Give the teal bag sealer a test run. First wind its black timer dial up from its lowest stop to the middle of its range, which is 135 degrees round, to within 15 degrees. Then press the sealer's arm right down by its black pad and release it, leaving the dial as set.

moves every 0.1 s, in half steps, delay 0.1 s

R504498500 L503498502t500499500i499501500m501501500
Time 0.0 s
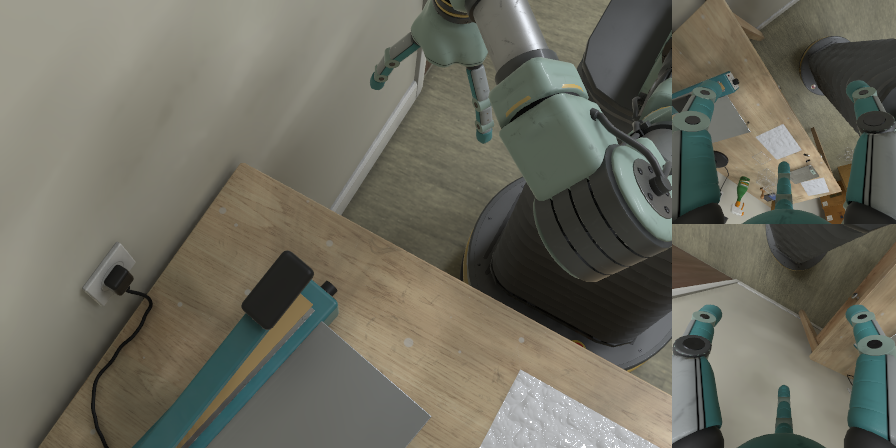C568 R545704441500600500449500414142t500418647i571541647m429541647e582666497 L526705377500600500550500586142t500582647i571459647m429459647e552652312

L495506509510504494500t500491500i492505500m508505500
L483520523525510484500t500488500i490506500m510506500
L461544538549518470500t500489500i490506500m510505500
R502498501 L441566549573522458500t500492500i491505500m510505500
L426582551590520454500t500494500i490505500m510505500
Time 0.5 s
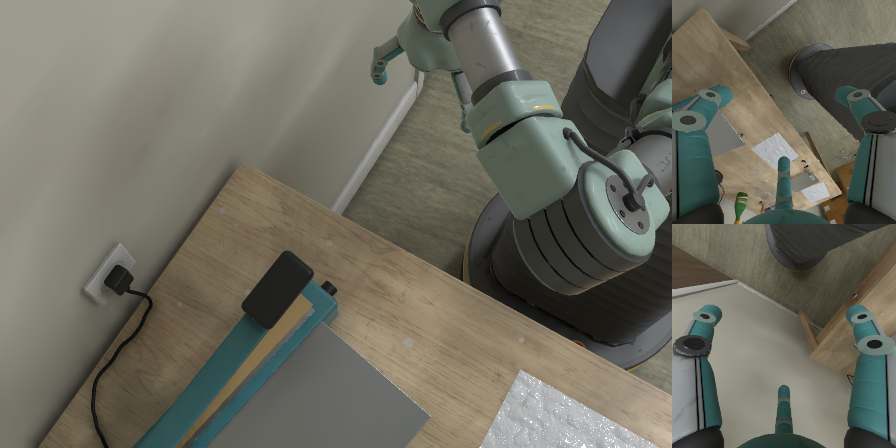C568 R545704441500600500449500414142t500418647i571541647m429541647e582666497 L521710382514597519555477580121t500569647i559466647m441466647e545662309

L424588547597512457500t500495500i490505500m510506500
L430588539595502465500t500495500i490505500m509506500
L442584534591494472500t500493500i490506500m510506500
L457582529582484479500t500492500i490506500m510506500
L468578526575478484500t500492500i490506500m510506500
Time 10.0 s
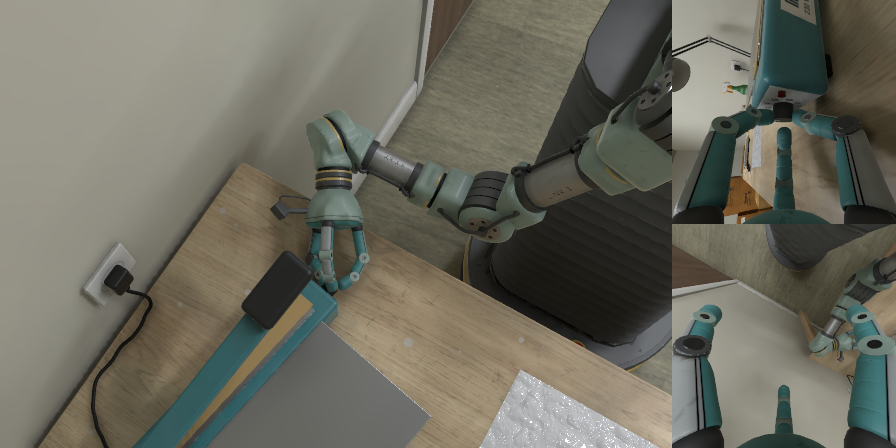C568 R545704441500600500449500414142t500418647i571541647m429541647e582666497 L489800343502525403428567516018t500519645i517489645m489494643e553788371

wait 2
Lt500490495i488511492m510504494
L501492503t500499500i499500500m501500500
L501490510503500504500t500501500i501499500m499499500
L502486517505500507500t500502500i503499500m498499500
L503480527511500513500t500503499i503499499m498498499
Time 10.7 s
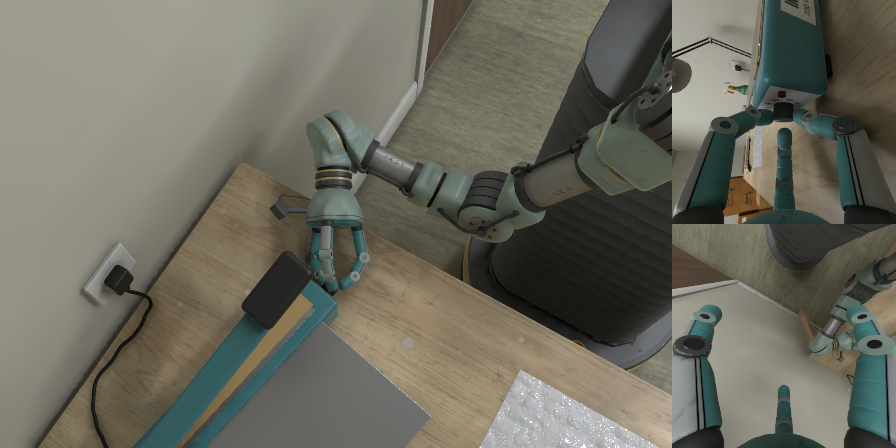C568 R545704441500600500449500414142t500418647i571541647m429541647e582666497 L489800344501525403428567517021t500521646i517488646m487494644e553788371

L505472537515500518500i503499500
L508464548521500523500t500502500m496497501
L509454553526500528500t500502501i502500501m494496502
L510452549525500530500i502500501m494496503
L509456542520500525500t500502501i502500501m495497502
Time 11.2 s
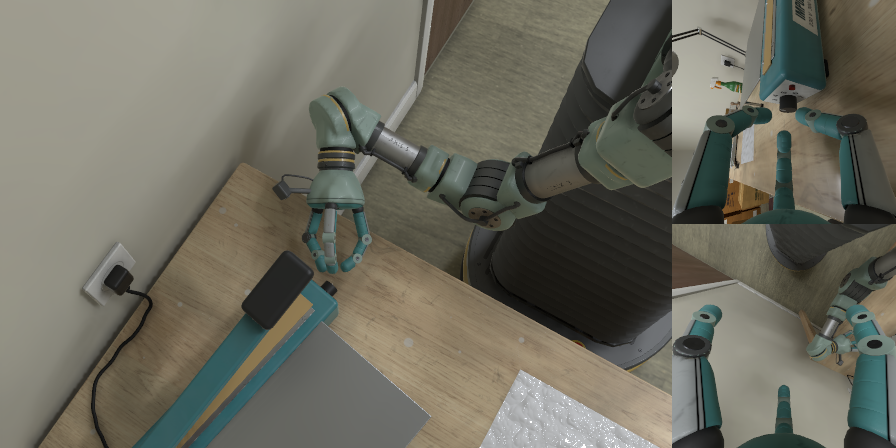C568 R545704441500600500449500414142t500418647i571541647m429541647e582666497 L490795352497537407419554524030t500524645i521487646m482490644e554788379

L508468527514500517500m496498502
hold
Li501500500m498499501
hold
hold
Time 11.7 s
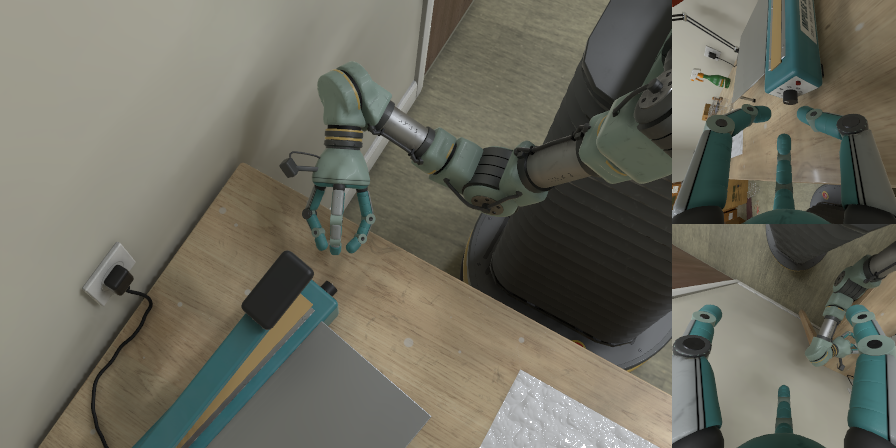C568 R545704441500600500449500414142t500418647i571541647m429541647e582666497 L490790356493544411415544528035t500526646i522487646m477487647e555788382

L503478502505496507500t500497501i496502500m504502500
L503458502513492514500t500496501
L504428500521486521500t500496500i496502500m505502500
L505406498527482526500t500494500i496502500m505503500
L506390494529480530500t500494500i496502500m504503500
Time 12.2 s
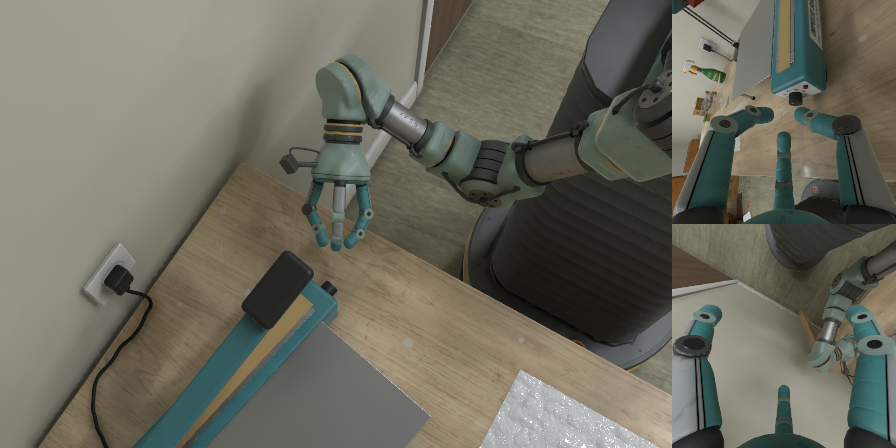C568 R545704441500600500449500414142t500418647i571541647m429541647e582666497 L490782356494551414410534527026t500521647i518489647m482489647e553785387

L504384489531478531500i496502500m504503500
L501384482531478531500t500495500i496503500m505503500
L499384477531478531500t500495500i496503500m505502500
L496386470531478531500t500495500i496503500m505503500
L492388466531478531500t500495500i495502500m505503500
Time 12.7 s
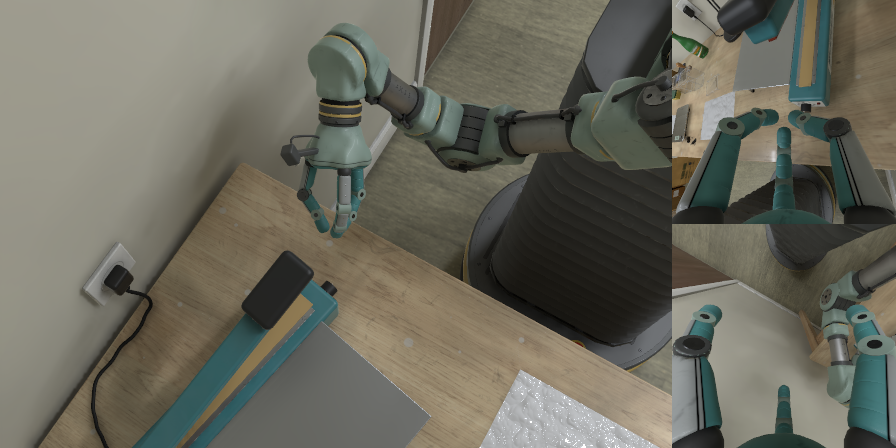C568 R545704441500600500449500414142t500418647i571541647m429541647e582665497 L490761353493567426402510518011t500513647i513493647m488493647e541773397

L486392456531478531500t500494500i495502500m505503500
L479396447530478533500t500495500i495502500m505503500
L473406437530478533500t500494500i495503500m505503500
L466416429530478533500i495503500
L458432422533478532500t500496498i497502498m505503497
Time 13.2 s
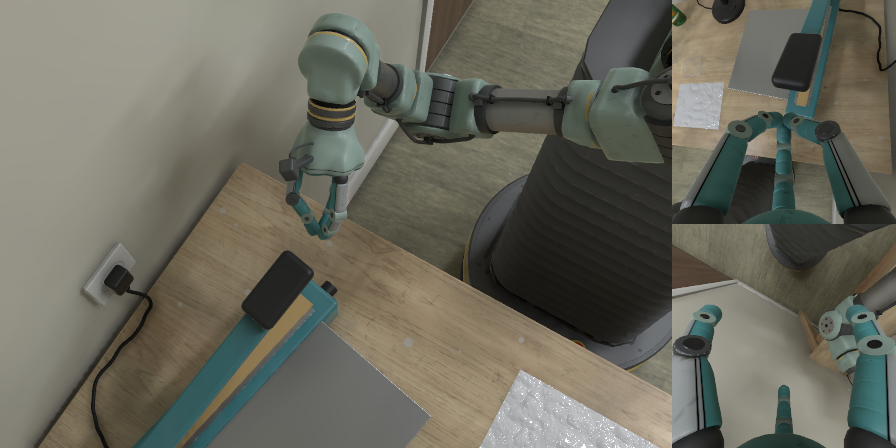C568 R545704441500600500449500414142t500418647i571541647m429541647e582665497 L485743344488579440401486502000t500507648i507495648m493496648e526754397

L451450416533478532500t500494497i494504497m507504496
L445476413532478534500t500495497
L446500415530478533500t500494497i494504496m507505496
L457524433527482529500
L472544455523484524500
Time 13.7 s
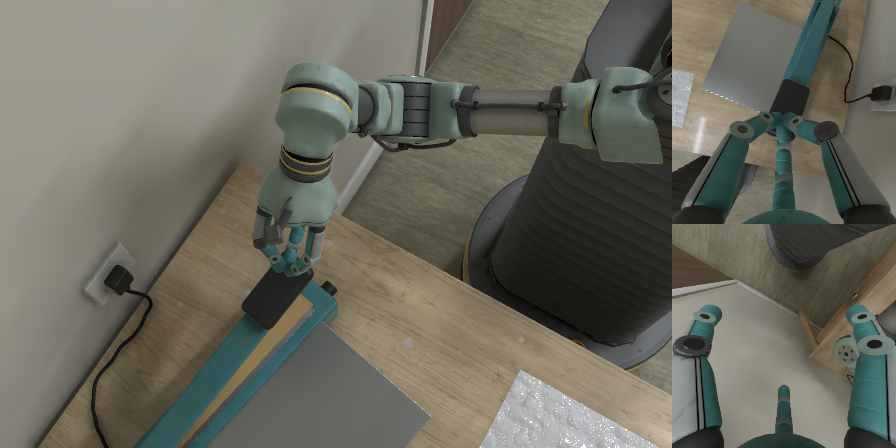C568 R545704441500600500449500414142t500418647i571541647m429541647e582666497 L474739328478587456407468483000t500506647i507496647m494496648e516742387

L494560485i494504497
L510572510508494511500m507504496
L523584524t500495497
L527596529
L526604528
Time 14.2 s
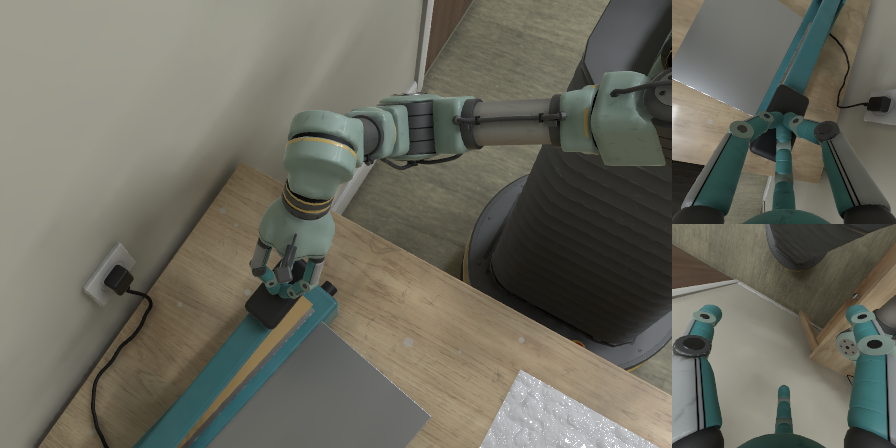C568 R545704441500600500449500414142t500418647i571541647m429541647e582666497 L474753328473588461411462477000t500507647i507496647m495497647e521753387

L523606524t500495497i494503497m505502497
L519600520
L516592516
L513578514m505501498
L510566510t500495497
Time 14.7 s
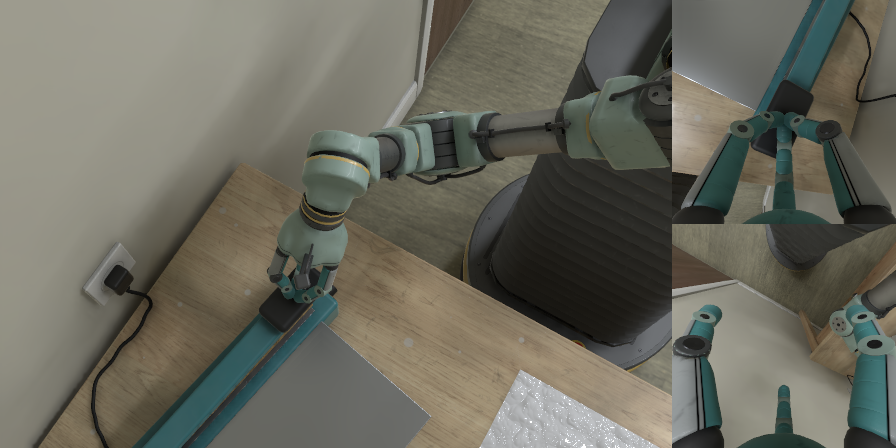C568 R545704441500600500449500414142t500418647i571541647m429541647e582666497 L477771331473588460411462477000t500508647i507497647m495498646e532768387

L508544507i494503497m504500498
Lt500495497
Lt500495497i494502497
Lt500495497m503498499
L502514501i494500497m503497499
